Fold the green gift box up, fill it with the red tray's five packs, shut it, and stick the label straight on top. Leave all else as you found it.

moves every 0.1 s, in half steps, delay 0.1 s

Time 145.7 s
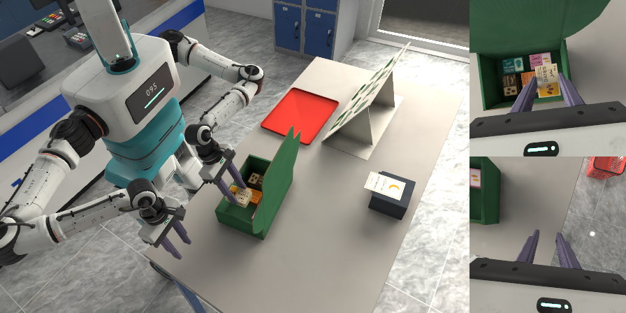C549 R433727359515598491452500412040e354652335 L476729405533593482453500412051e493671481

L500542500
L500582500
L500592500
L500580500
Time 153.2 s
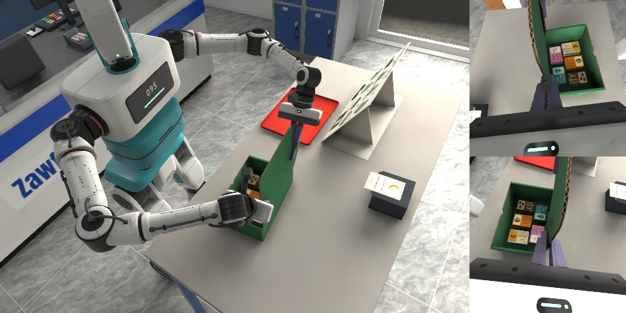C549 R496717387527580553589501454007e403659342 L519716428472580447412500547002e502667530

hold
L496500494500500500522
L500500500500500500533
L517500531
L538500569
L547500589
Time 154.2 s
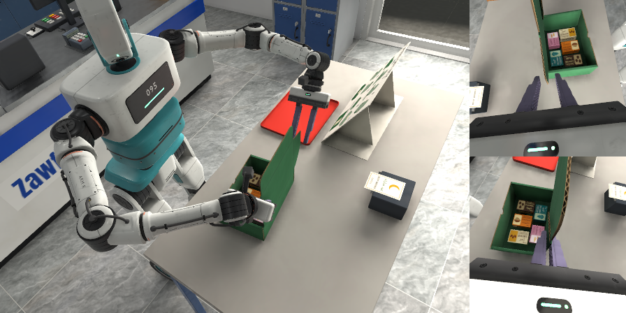C549 R497717388528580553588500453007e404659342 L531716449472580447412500547035e499666540

L563500478500500500525
L545500453
L519502451
L483500471
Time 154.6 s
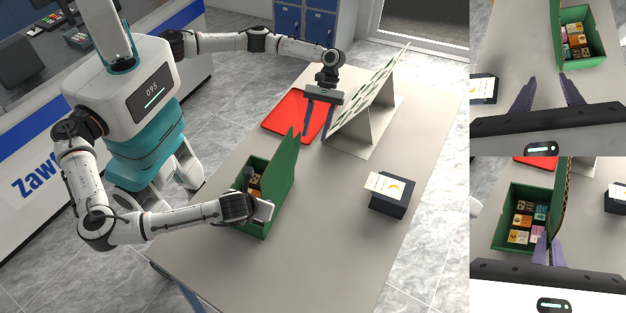C549 R497717388528580553588500453007e404659342 L543716446471579446412500547060e503665526

L452500495
L446500510e490502558
L450500509500500500505
L456500499
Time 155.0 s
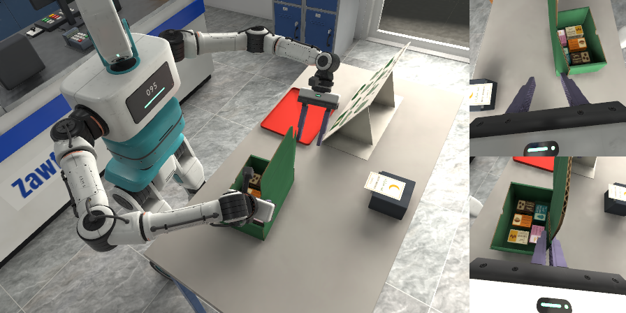C549 R497717388528580553589500454007e404660342 L535716446473580447411501546060e501665536

L458500491
L458500483
L461500477500500502497
L463500469
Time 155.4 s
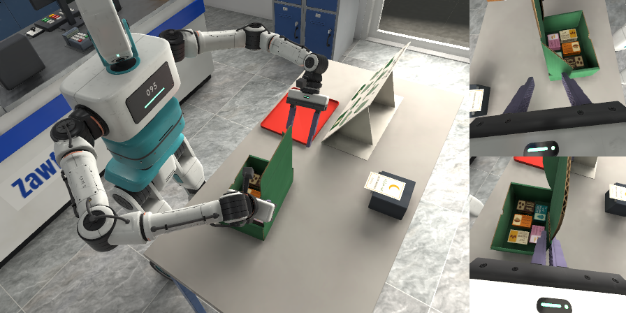C549 R497717388527580553589500454007e404660342 L527716444473580447412501547065e500666539

L465498463498500502487
L471498459
L477500459500500502478
L483500461e507496474
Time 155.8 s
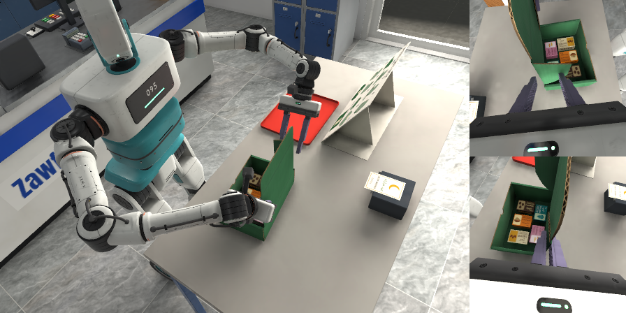C549 R497717387528580553588500453007e404660342 L519716436472580447412500547042e500667535

L487500466500500500477
L495500474
L493500478498502502489
L498500484498502502500
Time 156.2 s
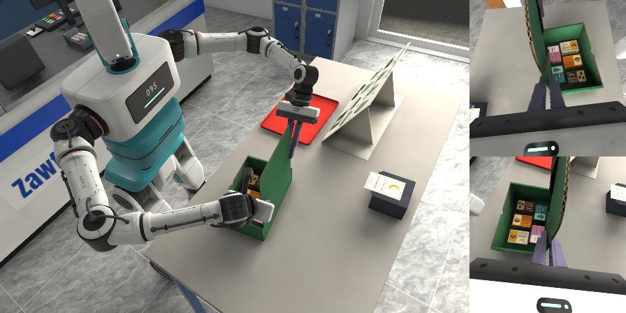C549 R496717387527580554589500455007e404659342 L518716430473581447411500546006e502666531

L500500486
L500502488
hold
hold
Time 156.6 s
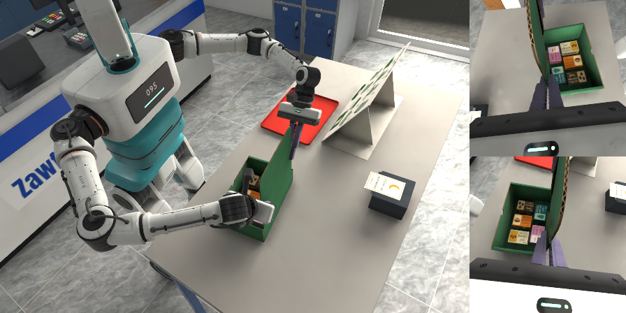C549 R497717387527580553589501454007e404659342 L519716429472580448412500548005e502667530

R496502512494502486500 L488502498492498490500
R486504514487502474500 L480504505487498478500
R478506515485502470500 L474506509483498471500
R478508513485502470500 L476508511483498473500
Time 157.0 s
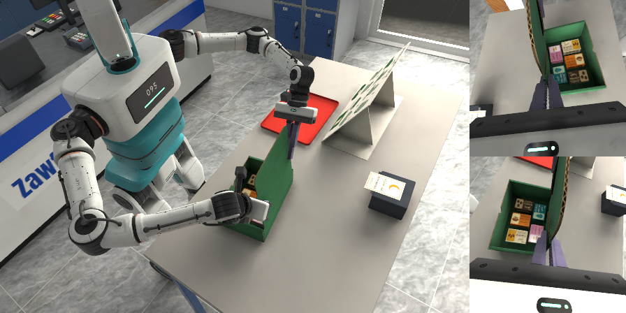C549 R494717388537580548588487454007e395659338 L516716430482580443413514547005e499667540

R478510511487502470500e440500482 L478510511483498473500
R478512509487502470500e440496484 L480512513483498473500
R480514509487502470500e444506488 L482514513485498474500
R480514509487502472500e452512493 L482516513485500474500
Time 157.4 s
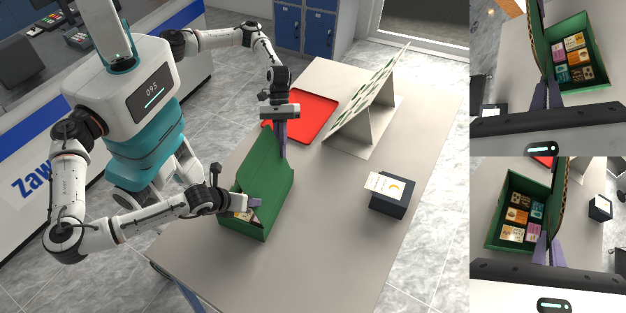C549 R489719390555574539582462457007e382659335 L511718432499574433419539544005e494668552

R480516509487500472500 L482516513485500476500
R480518509487500472500 L482518513485498476500
R480520507489500472500 L484520512487498476500
R480520507489500472500 L484520512487500476500
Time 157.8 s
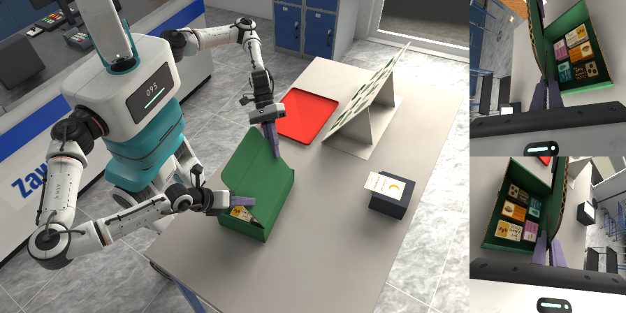C549 R485722393570564531571440463007e373665334 L507721435515564425430561538005e488671561

R482522507489502474500 L486522512485500476500
R484520508489502474500 L486520510487498478500
R488514504494500484500 L492514508492500488500
hold
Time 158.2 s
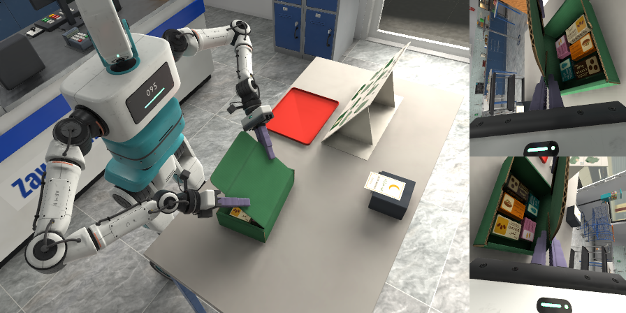C549 R482725394582552525557423470007e366674336 L503725436526552419444577531005e482677565

L504502500
hold
L504504500500498502521
L500506502
L498506508
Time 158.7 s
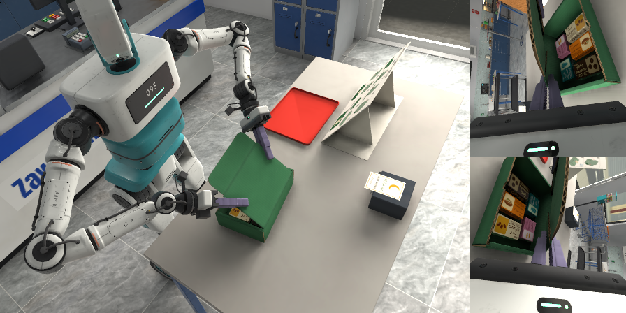C549 R481725395582551525557423471007e365674336 L503725437526552418444577531005e482676565

L491494528
L485474548
L476456565
L476450573500500502540
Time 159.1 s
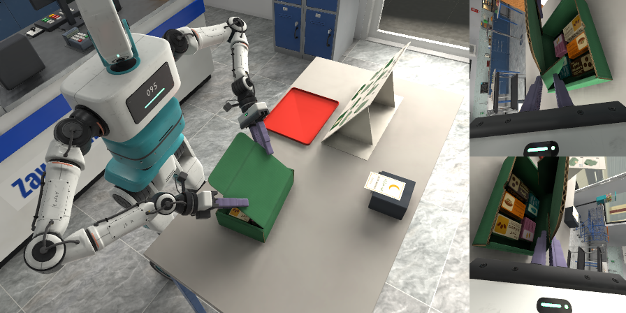C549 R481725394582551525557423470007e365674336 L501722444526552419444577531026e477668574

L492450556504500506540
L509452534510498510540
L515452522514498512523
L511446518514500516500
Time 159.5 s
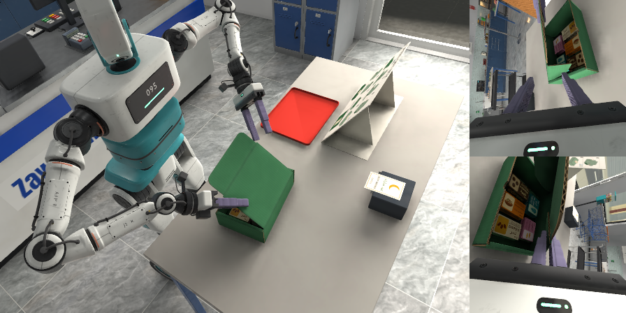C549 R481726394582551525557423470007e365674336 L500711455525558422439572534067e470656581

L508426510517498521500
L496412494523498525500
L477420461525498525500e592520419
L464440433527496525500e620516371
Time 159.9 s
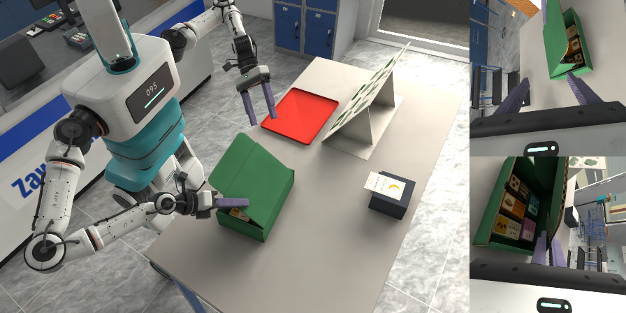C549 R481726394582551525557423470007e365674336 L500694456515571432429556542089e480658572

L456462417527494523500e615502343
L451482409527492523500e593488331
L449498406527492521500
L449508408529492521500
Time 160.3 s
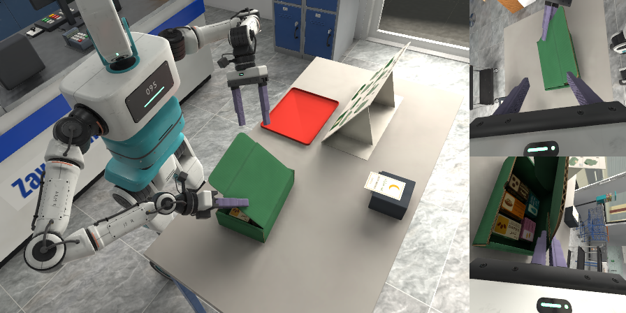C549 R482726394582551525557423470007e365674337 L490687438504586449419532548089e501656537

L451516409527492519500
L451524409527492519500
L451532411527492519500
L456532423524494515500
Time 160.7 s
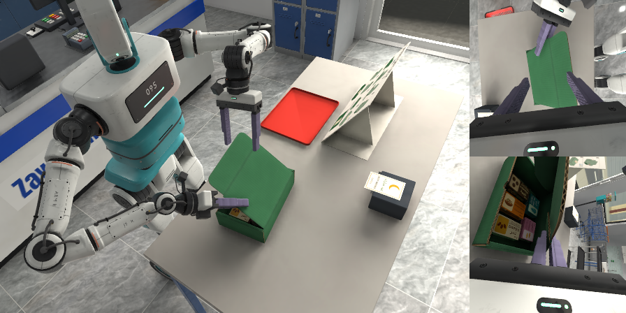C549 R482726394582551525557423470007e365674337 L480691418492595469413509548089e503653503

L475518457514496506500
hold
L502500500
hold
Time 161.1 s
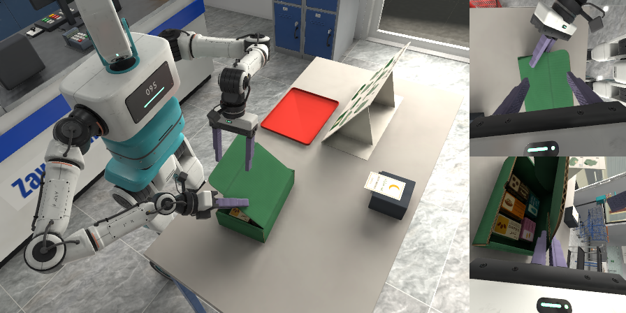C549 R482726394582551525557423470007e365674337 L475695410488597478411500546089e501652495

hold
L498534498498502502500
L496564498498504502500e502532508
L490568504500504500500e502528510
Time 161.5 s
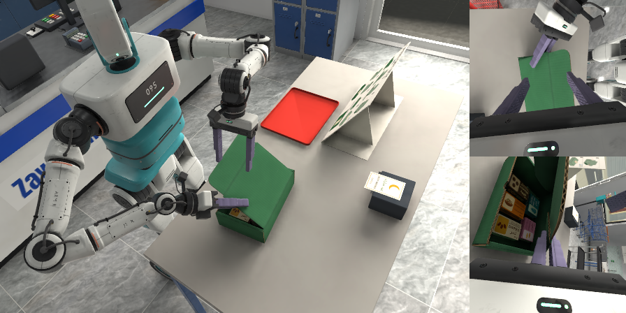C549 R482726394582551525557423470007e365674336 L475700410488597477412500547089e501656496

L486554508
L490554506500500498500
L498558502498500496500
L508552496492500488500
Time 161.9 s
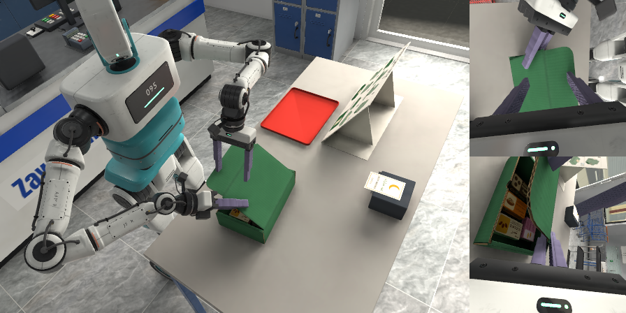C549 R481726394582551524556423472007e365674337 L472712411488597477412500548090e501661498

L518546491489498480500
L526536487489498476500
L530526485487500474500
R498498506 L533516483485500474500
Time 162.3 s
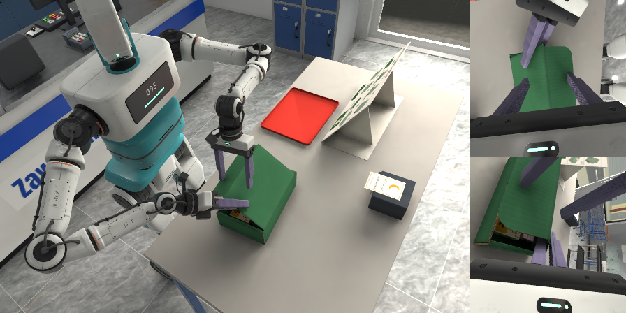C549 R482726394582551524557423471007e366674337 L475720409501596471413515547090e501664500

L533510483487500476500
L522506489492500484500
L510502494496500492500
hold
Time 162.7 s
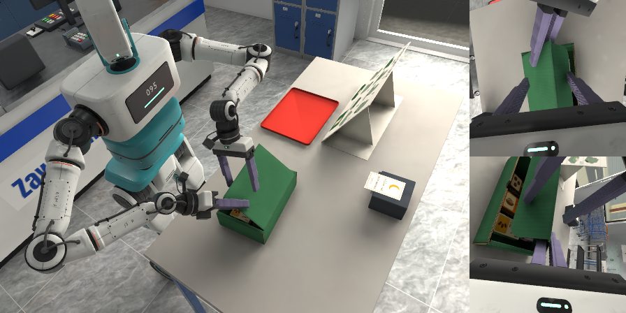C549 R482726394583551524556423471007e366674337 L480722407513592464416530546090e501665500

hold
R496500506504498498500 L508502494498502496500
R496504508502498496500 L510506492496504494500
R492510510496498488500 L506514496494504492500
